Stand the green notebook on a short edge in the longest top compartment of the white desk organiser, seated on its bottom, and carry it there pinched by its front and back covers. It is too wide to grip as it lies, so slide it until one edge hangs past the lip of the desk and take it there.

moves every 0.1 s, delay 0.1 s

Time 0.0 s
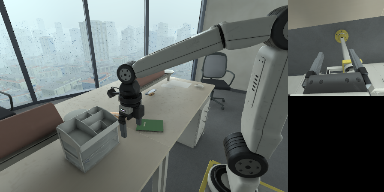C524 R489576351500600500558500581068

hold
R501502504500501500500
R502506511501502501500
R504512523502504501500
R507519535504506502500
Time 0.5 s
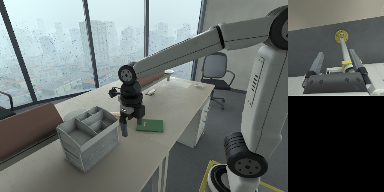C524 R489577353500600501559500580068

R509524544505508502500
R509525548505509503500
R509526549505509503500
R510526549505508503500
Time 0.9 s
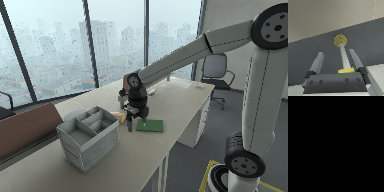C524 R492586370497600506568497573068

R510526549505508502500
R510527549505509502500
R509527549505509503500
R509527549505509503500
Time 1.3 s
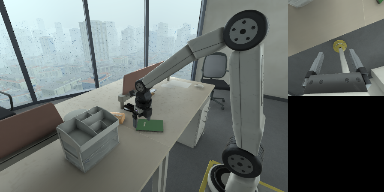C524 R498599393495599515578495563068

R509527549505509503500
R510527548506509503500
R510527548506509503500
R509527548505509502500
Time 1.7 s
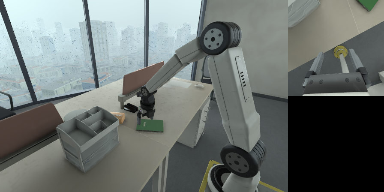C524 R502610413493597523585494552068

R509527548505509502500
R510528548505509503500
R510528547505508503500
R509529547505508503500
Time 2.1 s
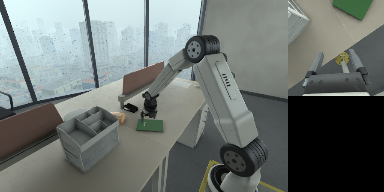C524 R506622434493595530592494540068

R509529547505509503500
R510529547505509502500
R510530546505509502500
R509531546505509503500
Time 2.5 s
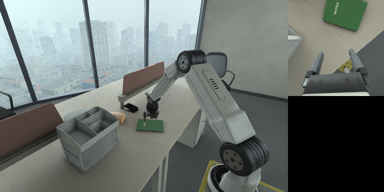C524 R511635453494592538596495528068

R509531546505509503500
R510531545505509503500
R509533544505509503500
R509534543505509502500
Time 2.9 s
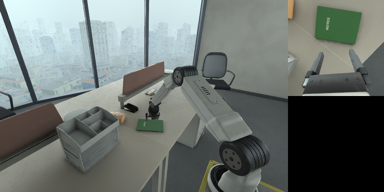C524 R514646470495590544599498516068

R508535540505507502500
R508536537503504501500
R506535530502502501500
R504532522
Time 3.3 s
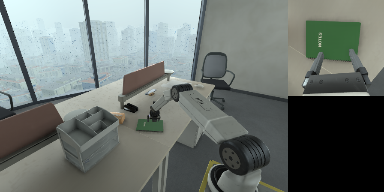C524 R519663489497587549600500506068

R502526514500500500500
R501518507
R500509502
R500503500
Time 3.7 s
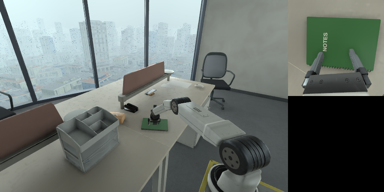C524 R520673494497587550600500505068

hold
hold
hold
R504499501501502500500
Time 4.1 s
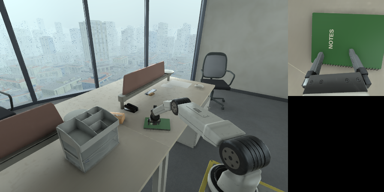C524 R520673494497587550600500506068

R510498503501505500500
R519497506502510500500
R525497508504513500500
R526499508504513499500
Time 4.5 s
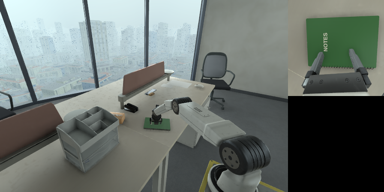C524 R524672495501586551600500498068

R523501507503511499500
R517502505502508500500
R510502503502506500500
R504501502501503500500
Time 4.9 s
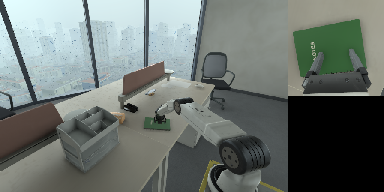C524 R534673498511583554598500481068

hold
hold
hold
R500502500
R500506500
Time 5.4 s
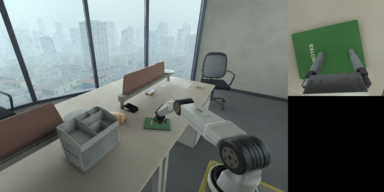C524 R535673498512583555598500479068

R500509500
R500508500
R500506500
R500508499
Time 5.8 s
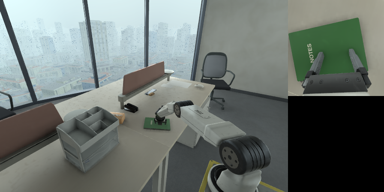C524 R535675498512583555598500479068

R501509498
R502510496499498500500
R503511493498495500500
R505512490497492500500
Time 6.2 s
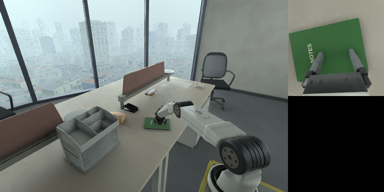C524 R535675499511582556598500480068

R508512486495489500500
R510513482491487500500
R510514480488486500500
R510515480487486499500
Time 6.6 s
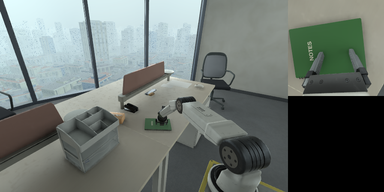C524 R536675496503585553600500495068

R510515480486486498500
R510515480484486498500
R508516480484486497500
R509516480484486496500
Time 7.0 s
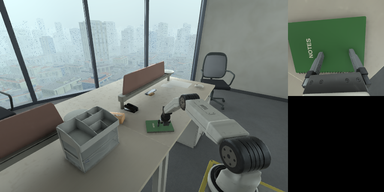C524 R539675491495592538599500514068

R508516480484486495500
R509516480485486495500
R509515479486485494500
R510515479487485494500
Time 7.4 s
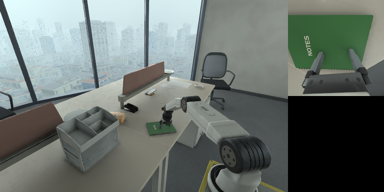C524 R541676486493598520595500532068

R510515478488484494500
R510514478490483494500
R511514477492482495500
R512513476495481496500
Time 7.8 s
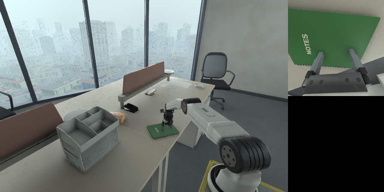C524 R544676480497600505586500551068

R511513476497480498500
R510513478499480499500
R510512478499481499500
R510512478499482499500
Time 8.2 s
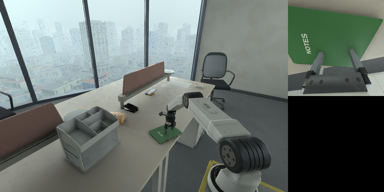C524 R548676472499600501569500572068

R510512478500482499500
R511512477500482499500
R510512479500483499500
R508511483500486499500
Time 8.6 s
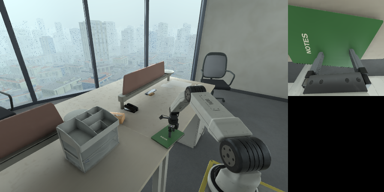C524 R552676465500600500549500587068

R507511486500489499500
R506511488500492499500
hold
hold
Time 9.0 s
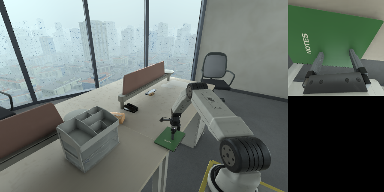C524 R554676461500600500534500594067

hold
R502511495
R501511497500499500500
R501511498500497500500
R501511497500496499500
R502510495500494499500
R502510493500493500500
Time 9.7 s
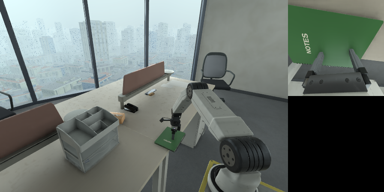C524 R554676461500600500532500595068

R502510493500494500500
R501510494500496500500
hold
hold
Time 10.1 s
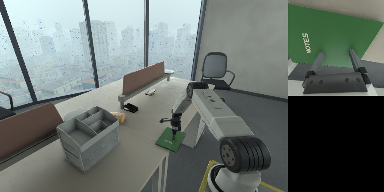C524 R554676460500600500526500596068

R500499499502500498500
R501498498504501495500
R502492498508501491500
R503488495510500488500
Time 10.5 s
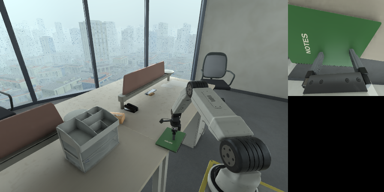C524 R555676460505600503527496596068

R504484494511500487500
R504484493511500488500
R505486492511500489500
R506489491510500490500
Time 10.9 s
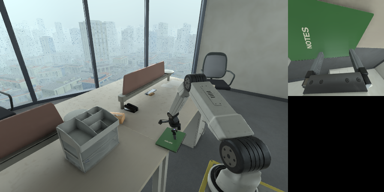C524 R556669457522596518524476594068

R507491491510500491500
R508493490510500492500
R508494489510499492500
R509496488511499493500
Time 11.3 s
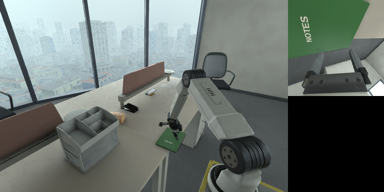C524 R559666453534589532520460590068

R508497489511498495500
R509499487512498495500
R509500486513497495500
R508503484514496496500
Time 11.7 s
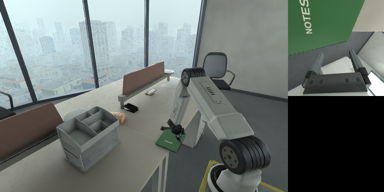C524 R563665447540579546513445582068

R507506483516495497500
R505509483518495498500
R501512484519494500500
R497514485519493501500
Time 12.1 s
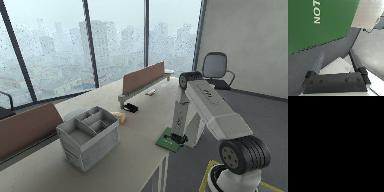C524 R565667441540566564506429570068

R494515486518493501500
R492515488518494501500
R491514489518493501500
R488512490518493501500
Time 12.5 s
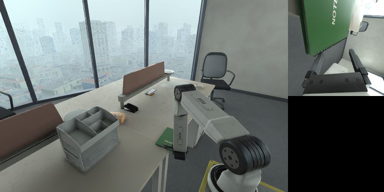C524 R563673435532547582501413549068

R486510490518493502500
R484507492518493502500
R482505493518493502500
R482503494517493502500
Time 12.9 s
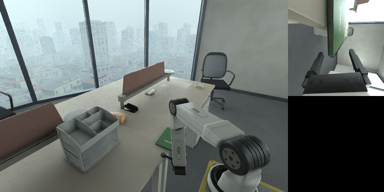C524 R557678431522524594499403525068

R484501494515494502500
R486500496511495501500
R491500497507497501500
R495500499504498501500
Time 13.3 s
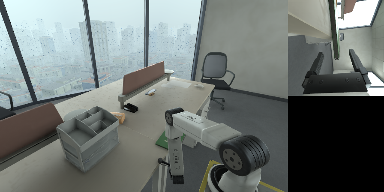C524 R550678429513504599499400504068

R498500499502499500500
hold
hold
R501501506500500500484
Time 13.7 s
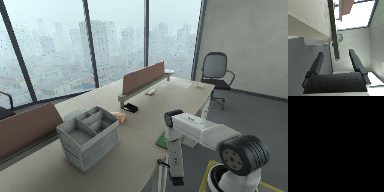C524 R549678428512500599500400500068

R501501512500500500463
R502500518
R502499521
R502499519
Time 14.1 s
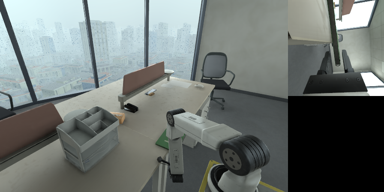C524 R550679434512500599500400500031

R501499513
R501500506
hold
hold
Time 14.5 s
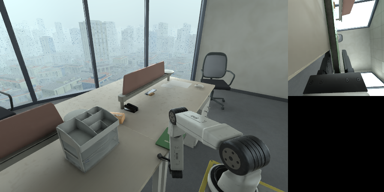C524 R550678438512500599500400500031

R500500500500500500469
hold
hold
hold
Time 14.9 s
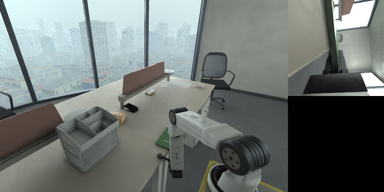C524 R550678439512499599500400499013

hold
hold
R499496496498500500500
R496488492497500501500
R491473488495501504500
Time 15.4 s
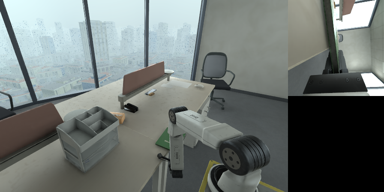C524 R550677437512502599500400502013

R485461487494501505500
R477454487493501505500
R472453489493501505500
R468454492493501506500
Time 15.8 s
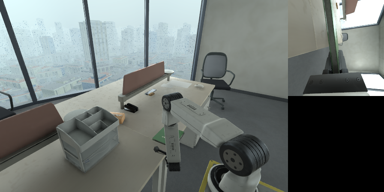C524 R542661432513514598507401513013

R467456493493502506500
R465457494494502506500
R464457495494501506500
R463457496494501506500
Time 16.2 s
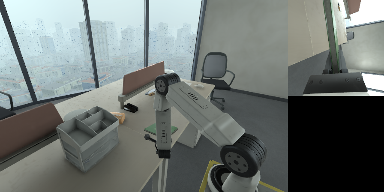C524 R528643429514526595516404524013

R462458496494501506500
R462458495494501506500
R462458495494501506500
R462458496494501506500
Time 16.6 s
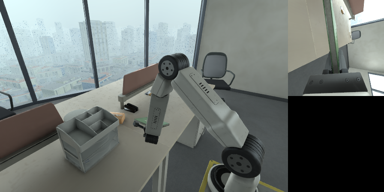C524 R513626427513538592525409534013

R462459496494501507500
R462459495493501507500
R461459495493501507500
R461458495493500507500
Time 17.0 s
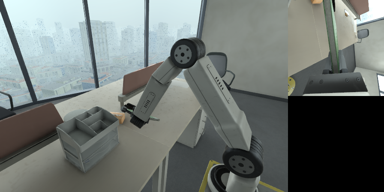C524 R497609425510550586535417544013

R461459494493500508500
R461460494493500508500
R460461494492500508500
R459461492491499508500
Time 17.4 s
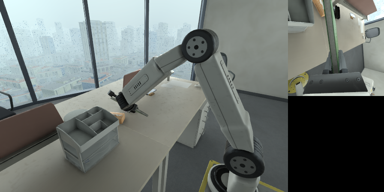C524 R480592423505561579544427553013

R457463491490499509500
R455466490489499509500
R453470489487499510500
R451475487486499510500
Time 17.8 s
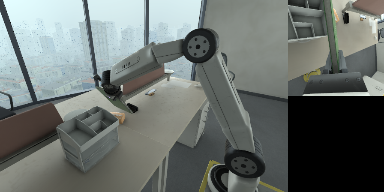C524 R464579420497571570551441563013

R449479487485498510500
R450485487485498510500
R451490487485498511500
R452497487485498511500
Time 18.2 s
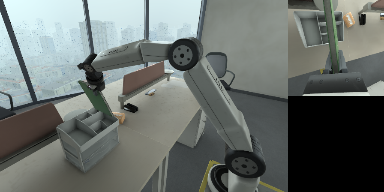C524 R441570414483585549556468576013

R454503488485498510500
R460509490486498508500
R468512492489498507500
R478510495493499505500
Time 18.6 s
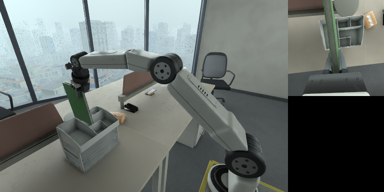C524 R423573409470591529556493582013

R487506497496500503500
R494502499498500502500
hold
hold
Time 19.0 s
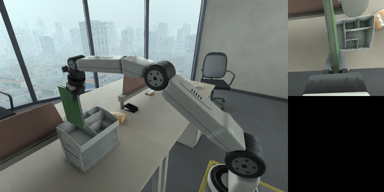C524 R418575408466591523556500583013

hold
R500504500
R500512500
R500522500
R500528501
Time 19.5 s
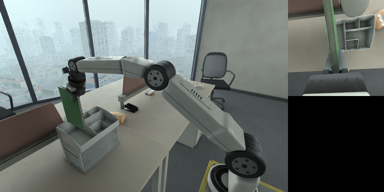C524 R418578408466591523556500583013

R500532501
R500531500
R500527500
R500521500
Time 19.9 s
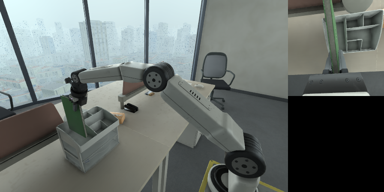C524 R418591409466591523556500583013

R500515500
R500510500
R500507500
R500504500
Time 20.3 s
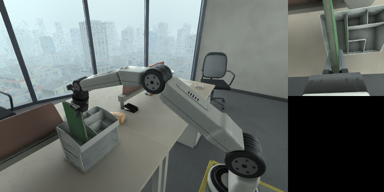C524 R418598409466591523556500583013

hold
hold
R500502500500500500521
hold
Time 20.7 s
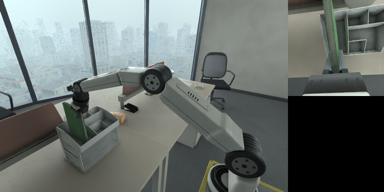C524 R418599409465591524556500583013

hold
hold
R501499499500500500503
R502495498
